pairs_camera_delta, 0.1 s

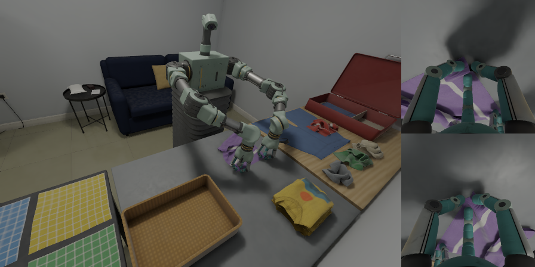R 209 187 895, -8 79 61, -52 -55 65, 17, tips 0 -15 147, 15 8 146, -15 9 146. L 376 134 987, -9 79 61, 52 56 -65, 16, tips 0 15 147, 14 -8 146, -15 -9 146. Base. Camera 1492, 8 -79 -61

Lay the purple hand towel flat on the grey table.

R: position x=+3 y=+2 z=+4 rotation rx=-0.1 ry=+0.0 rz=+0.1 grip=-8 thumb thumb_x=+0 thumb_y=+5 thumb_z=+0 index index_x=-4 index_y=-2 index_z=+0 middle middle_x=+4 middle_y=-3 middle_z=+0 | L: position x=-3 y=+4 z=+1 rotation rx=+0.1 ry=+0.1 rz=-0.1 grip=-7 thumb thumb_x=+0 thumb_y=-5 thumb_z=+0 index index_x=-4 index_y=+2 index_z=+1 middle middle_x=+3 middle_y=+3 middle_z=+1 | base forward=+0 left=+0 turn_left=+0.0
